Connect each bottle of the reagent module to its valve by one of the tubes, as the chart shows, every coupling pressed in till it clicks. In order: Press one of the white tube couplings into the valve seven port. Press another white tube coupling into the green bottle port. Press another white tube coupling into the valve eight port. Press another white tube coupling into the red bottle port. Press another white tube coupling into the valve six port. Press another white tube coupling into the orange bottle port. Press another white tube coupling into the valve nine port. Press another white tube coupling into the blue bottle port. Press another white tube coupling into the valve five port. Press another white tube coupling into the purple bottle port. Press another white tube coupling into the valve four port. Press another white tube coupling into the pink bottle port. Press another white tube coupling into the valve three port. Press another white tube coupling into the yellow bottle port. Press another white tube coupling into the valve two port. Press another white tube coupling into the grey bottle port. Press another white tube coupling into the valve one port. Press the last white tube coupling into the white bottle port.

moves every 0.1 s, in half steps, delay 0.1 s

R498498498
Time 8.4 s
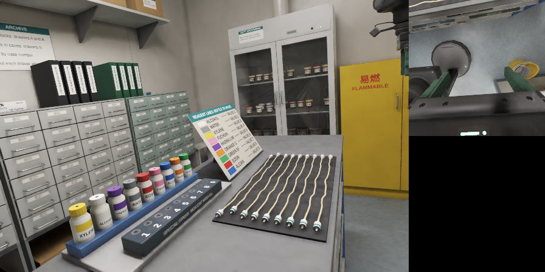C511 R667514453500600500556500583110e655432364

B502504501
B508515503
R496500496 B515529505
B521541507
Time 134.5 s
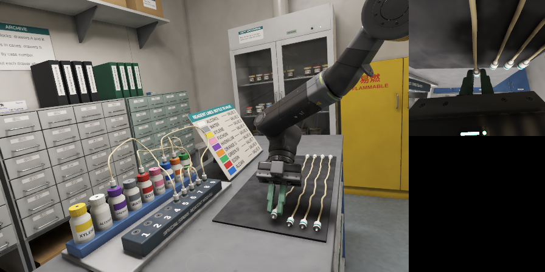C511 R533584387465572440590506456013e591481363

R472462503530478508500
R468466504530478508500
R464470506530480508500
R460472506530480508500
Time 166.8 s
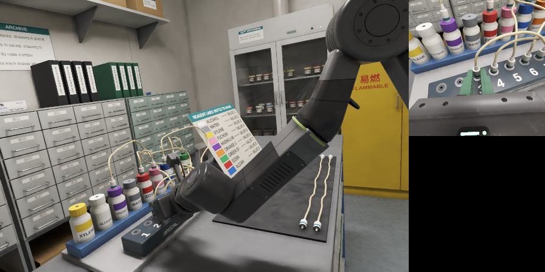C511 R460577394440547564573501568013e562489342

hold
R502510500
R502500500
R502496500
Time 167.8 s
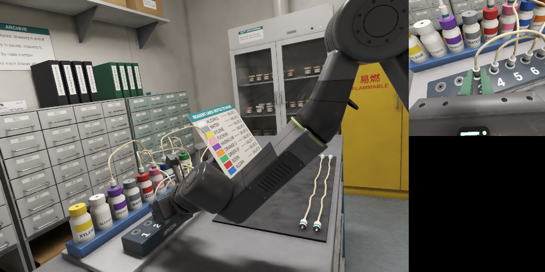C511 R460578394441550563573500568013e562489342

hold
hold
hold
hold
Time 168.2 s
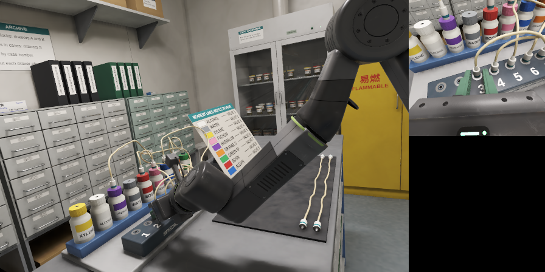C511 R460577394441550563573500568022e563489342

R506496498
R512488495
R523478489500498496500
R533466486499494488500
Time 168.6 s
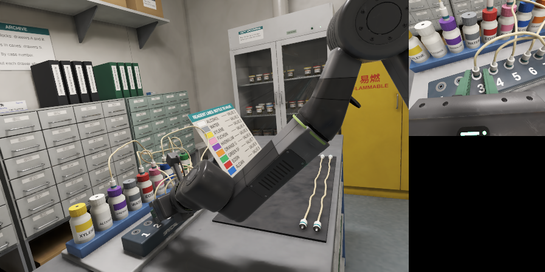C511 R461576394441550563573500568023e564488342

R545460490497490480500
R552464497495488472500
R556470505494486468500
R557476513494486466500
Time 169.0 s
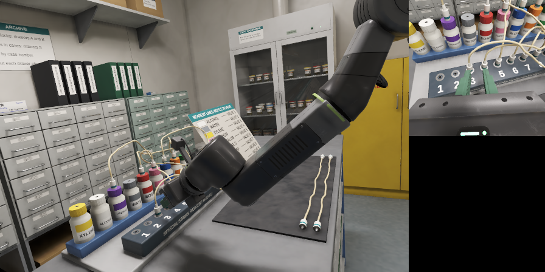C511 R470569392444559558568491573023e573481337

R559482521496486464500
R559488523494484464500
R559490527494484464500
R558492531494486464500
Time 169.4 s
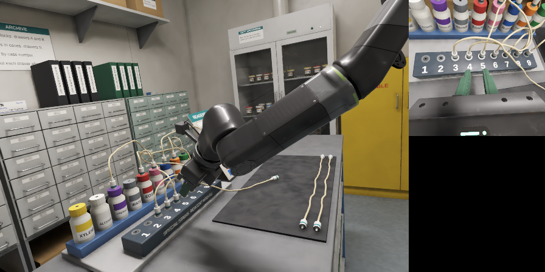C511 R482565396455574550554479581023e581477335

R558496533494486464500
R558496537494484464500
R556498537494484464500
R556500539494486464500
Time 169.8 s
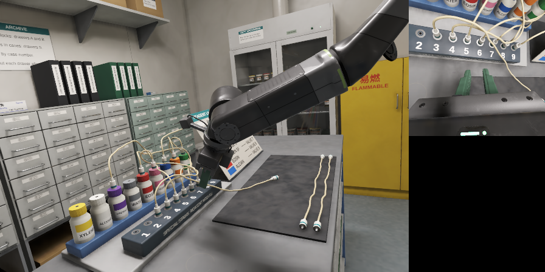C511 R494564403471586542537470588023e584476338

R556502541496486462500
R554502541496484464500
R554504541494484464500
R556504541494486464500
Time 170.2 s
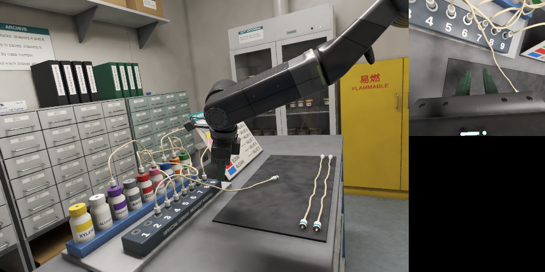C511 R506565412491593536518466593023e582478342

R554506543496486464500
R552504543496484464500
R552506543494484464500
R552508543494486466500
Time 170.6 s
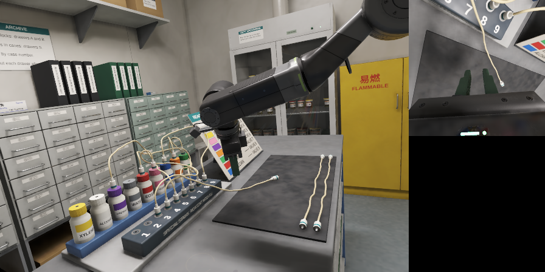C511 R517566421512594532497468595023e578481349

R552510543496486466500
R550510543496484464500
R550510543496484464500
R550512543494484466500
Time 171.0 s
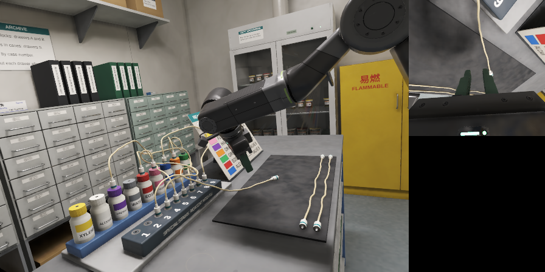C511 R528568431533589531479476595023e573486355

R548514543494484466500
R548518543496484464500
R544520538496484464500
R542522534496486468500
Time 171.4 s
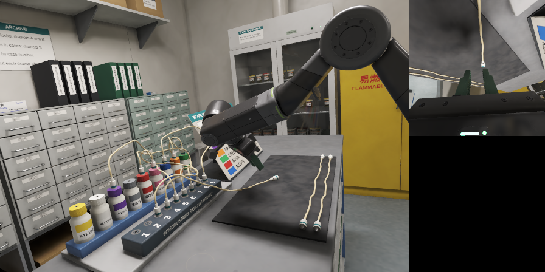C511 R538572441552579532462488592023e569492363

R533522528497488474500
R523518517497492480500
R514510509499494488500
hold
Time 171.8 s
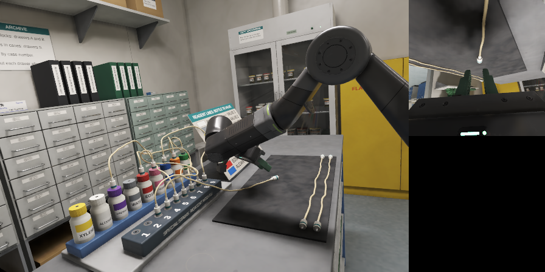C511 R545576447564568535453499588023e566497368

hold
hold
R500500498
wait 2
R500500498
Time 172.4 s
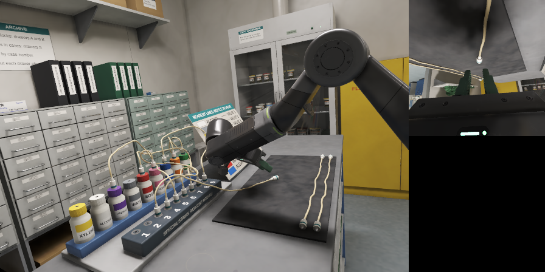C511 R545577447565567536452500587023e565497368

hold
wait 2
R516504509500504500500
R529514520500508500500
R535526528500510500500
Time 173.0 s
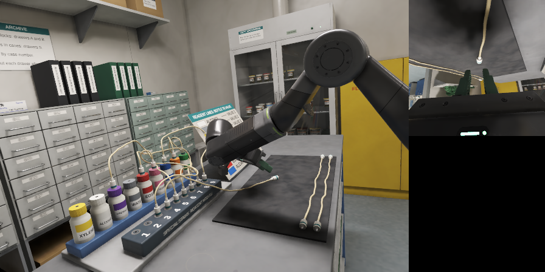C511 R546578448565567535453500588023e565498369

R535532526500510500500
R523534517
R512530507
R504524500
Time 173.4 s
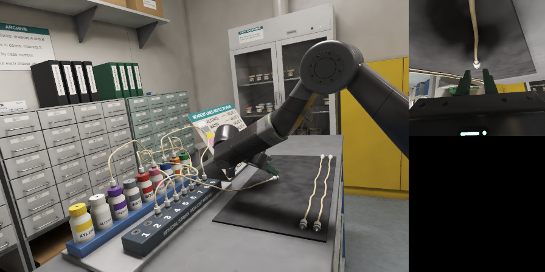C511 R553584454567567531458500591023e566501375

R500516498
R500508498
hold
hold
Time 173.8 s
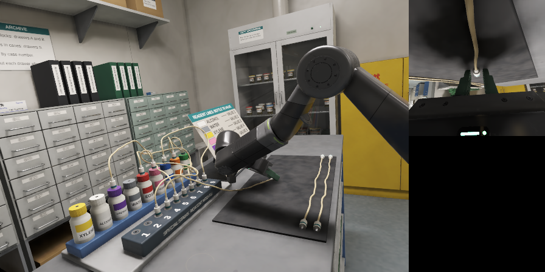C511 R553588454567567531458500591023e565503376

R502498498500500500477
hold
hold
R500500498
hold
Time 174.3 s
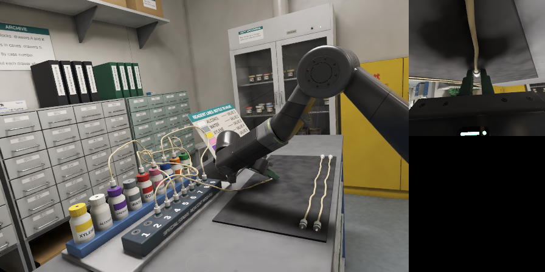C511 R553588454567567531458500591014e565503376

hold
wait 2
R496484494500502504500
R489468489502504508500
R473448481501506514500
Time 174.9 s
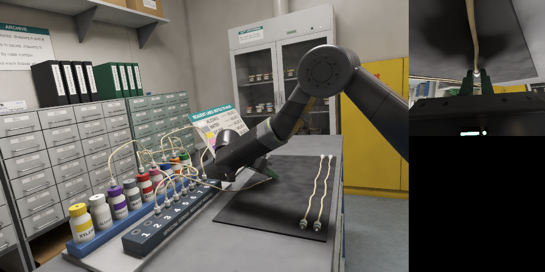C511 R552587453567568530459500591014e565502375

R457436472501510520500
R440434461503514526500
R428440454502514530500
R421448450502514532500
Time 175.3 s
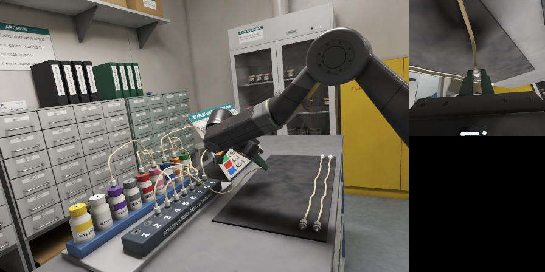C511 R542574447557578527467492594014e567497369

R417454448502516532500
R413460445500516532500
R411466445500514532500
R409470445502514532500
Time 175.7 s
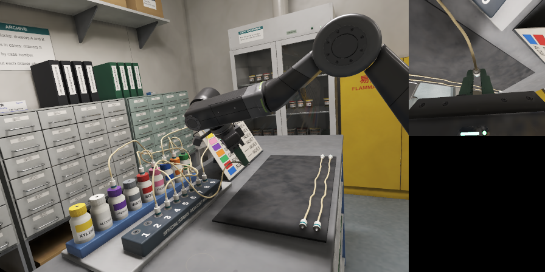C511 R523564435540589522481485597014e566493362

R409470443502516532500
R409472443502516532500
R409474445502514532500
R407476447502514532500
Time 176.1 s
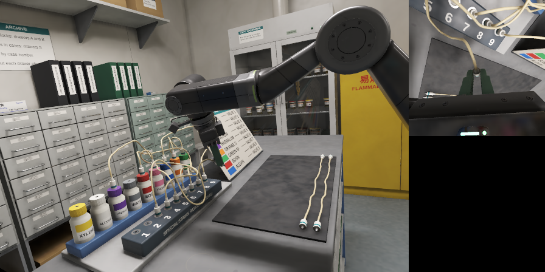C511 R503559423520596520496480598014e564492356

R407476447502514532500
R405478447502514532500
R405480445500514534500
R405482447500514534500
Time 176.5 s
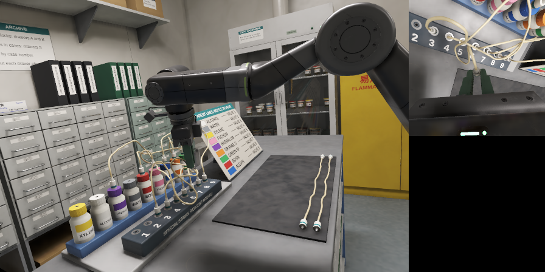C511 R482554411500598521512479597014e561493351

R407482449502514532500
R405486449502516532500
R403486449502516532500
R403486449502514532500
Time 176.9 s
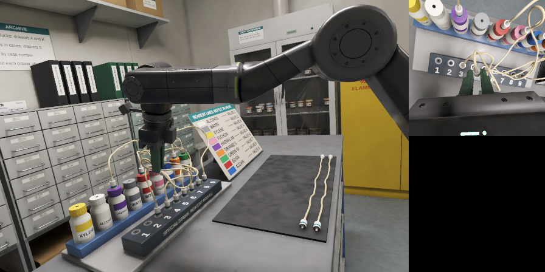C511 R461551400479595523528483595014e556495345

R404490451502514534500
R404492453504514534500
R402494455504514532500
R404500459502514530500
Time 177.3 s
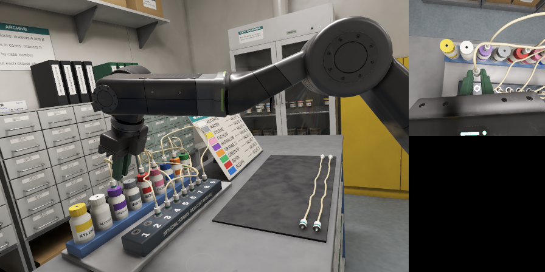C511 R439549389460587528541490590014e550499339

R412504465502512530500
R427508476503510526500
R443512485501508520500
R464512494501506514500
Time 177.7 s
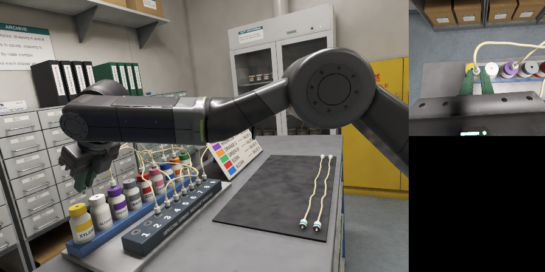C511 R421550382446578533551498586014e541508335

R482508501501504510500
R496504502
R500500502
hold
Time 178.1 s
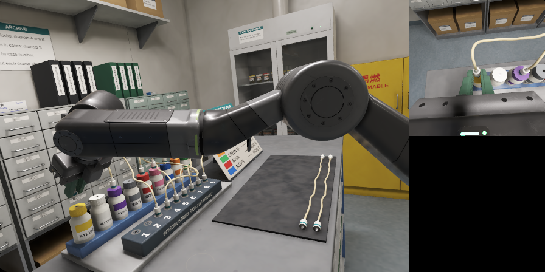C511 R417552381443574535553500585014e539512334

hold
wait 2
R506496502
hold
R506496502
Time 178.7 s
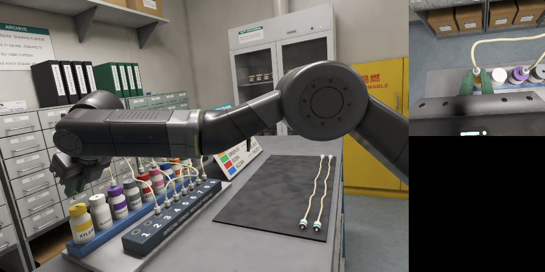C511 R417552381443574535553500585014e539512334

hold
hold
hold
R502510500
R502522500
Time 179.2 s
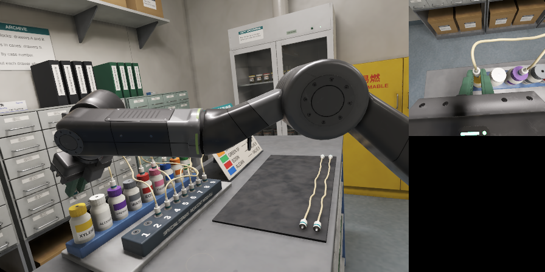C511 R417552382443574535553500585014e539511334

R502524502
R504520500
R504518500
R504520500
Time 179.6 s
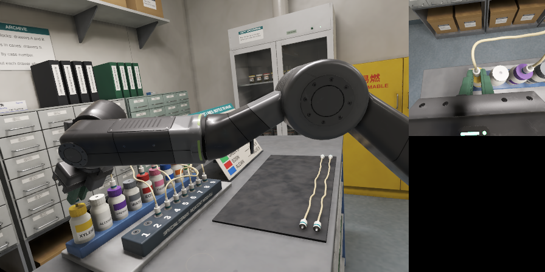C511 R417557382443574535553500585014e539511334

R504526500
R504530500
R504530500
R504526500
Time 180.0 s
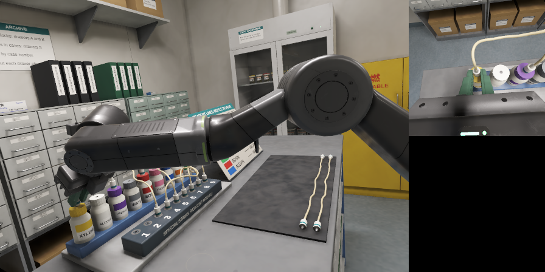C511 R417559382441572536553501585014e539510334

R504508500
R504496500
R504494500
hold
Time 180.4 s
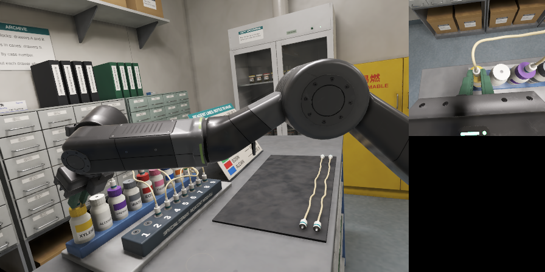C511 R417559382443574536553500585014e539511334

hold
R504494500500500500510
hold
hold
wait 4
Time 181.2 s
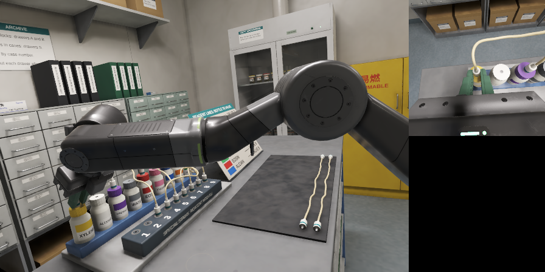C511 R417559382443574535553500585015e539512334

hold
R506498498
R514490495
R530478492498502500500
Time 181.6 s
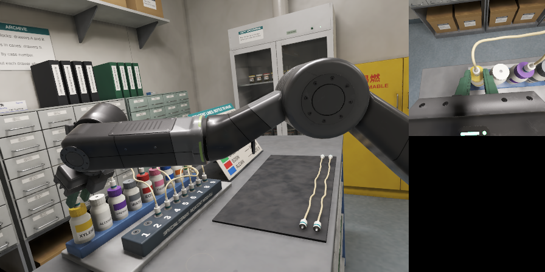C511 R418558381443574535553500585024e539511334

R551468491492506500500
R571466490484510497500
R585470490478514495500
R588478495474520493500
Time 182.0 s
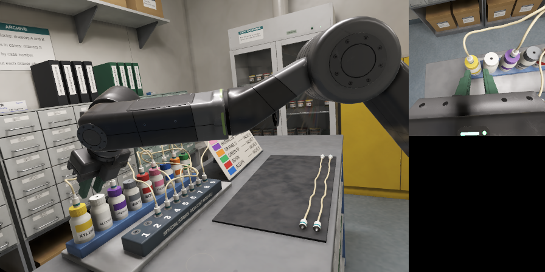C511 R429552379446578532557506582024e547501333

R590488499470522492500
R590494501468522492500
R592496503468522492500
R592500505468522490500
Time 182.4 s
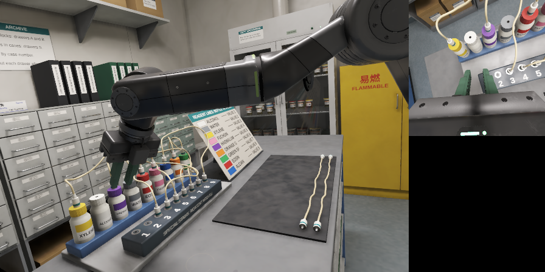C511 R449550379454586522570519569024e560490334

R592502505468522490500
R590504505470522492500
R590506505470522492500
R590510507468522492500
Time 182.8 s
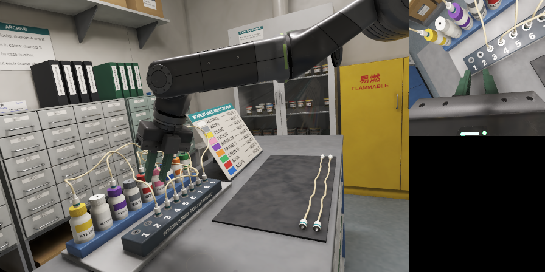C511 R465550380461592511580528553024e572482336

R588510509468522492500
R588510507470520492500
R588512507470520492500
R588514507470522492500
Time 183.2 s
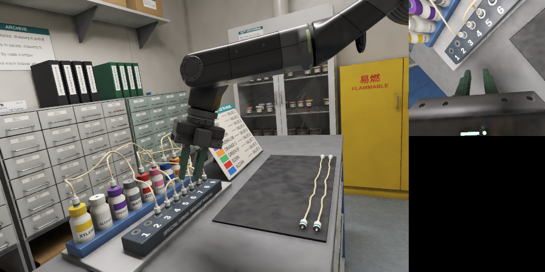C511 R487553382467594493590533529024e583477339

R586514509468522492500
R586514507468522492500
R586516509470520492500
R586518509470520492500
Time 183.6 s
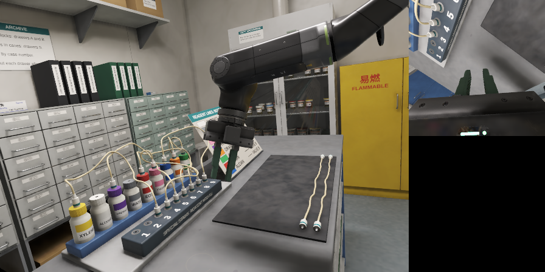C511 R505557384470592477594533506024e591474341

R584518508470522492500
R582520506470522490500
R582520506468522492500
R582522508468520492500
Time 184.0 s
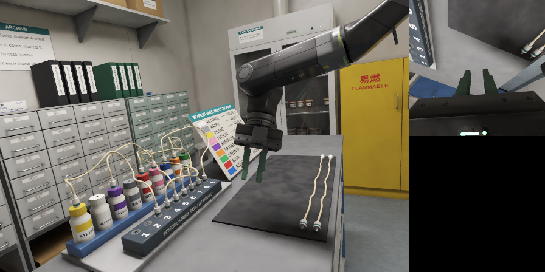C511 R523561385470587461595526484024e598473344

R582524508470520492500
R578528506470522492500
R576530504470522492500
R572534504470520492500
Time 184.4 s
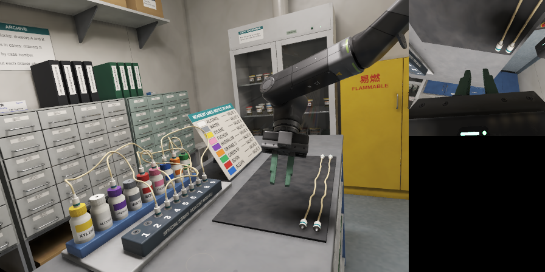C511 R540567388466578447592515463024e602473349

R564540501472520493500
R548538499476516493500
R528530495484510495500
R514518495490506497500
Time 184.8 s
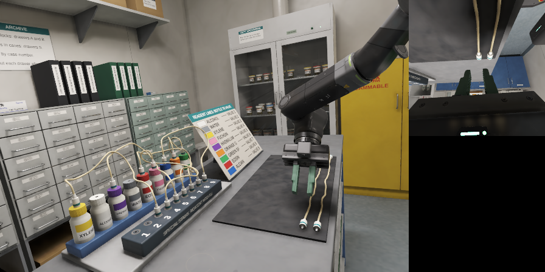C511 R552575388462568438586502449024e603475357

hold
R502500498
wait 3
R500500498
R498500496
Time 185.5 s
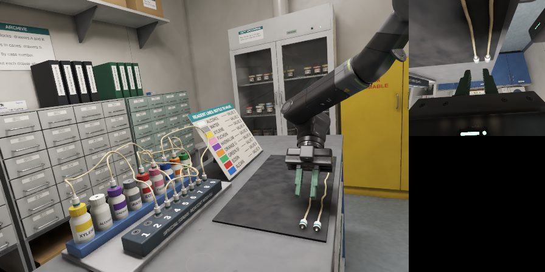C511 R553577388461567437585500448024e603476359

R498500496
hold
R500500498
hold
R498500496
R491506485
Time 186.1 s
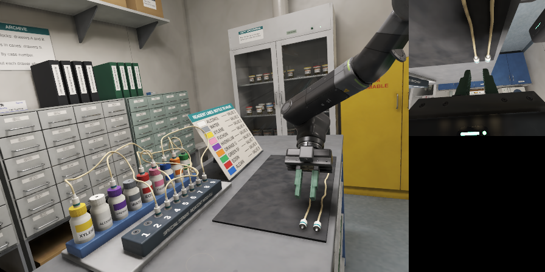C511 R553577387461567436585500448024e603476359

R483514473500498500500
R478524465
R478534465500498500500
R485534475502498500500
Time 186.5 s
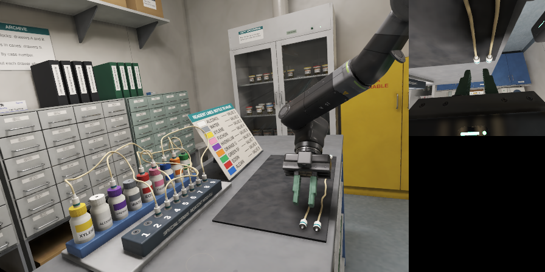C511 R550580383462567436586500449024e601476359

R495530490
R500524496
R500518498
R500510498
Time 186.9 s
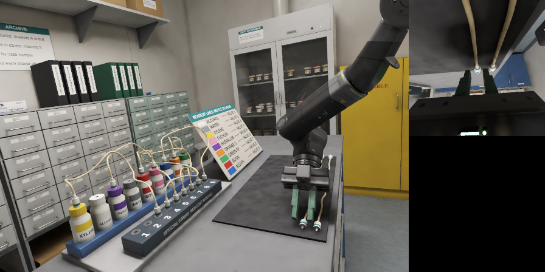C511 R548587380463567436586500450024e597477361

hold
hold
R502498498500500500476
hold
hold
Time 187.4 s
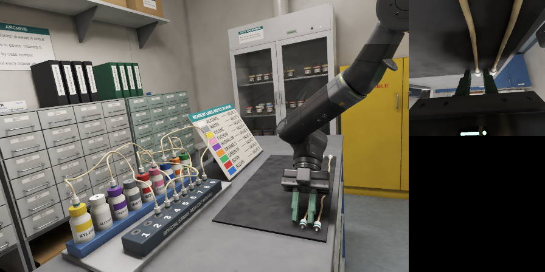C511 R548588379463567436586500450024e597478361

hold
hold
hold
hold
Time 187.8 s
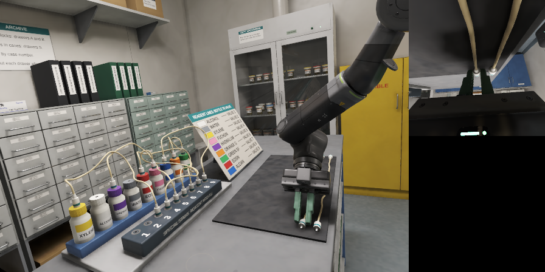C511 R548588379463567436586500450013e597478361

R496490500504498500500
R492476500508494502500
R482464499516488505500
R472458499522484505500
